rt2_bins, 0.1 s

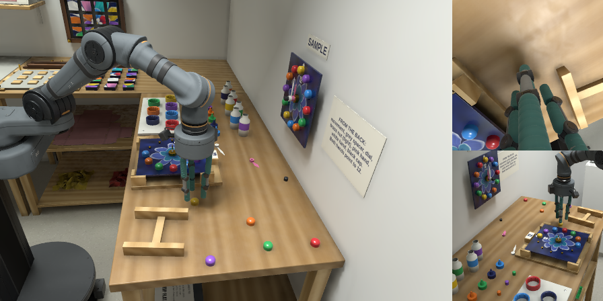R 611 -207 32, 0 0 -100, 16 -99 0, 37. Camera 551 -884 591, 18 83 -52, 98 -17 6

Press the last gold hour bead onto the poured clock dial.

0 128 128 128 128 128 128 181
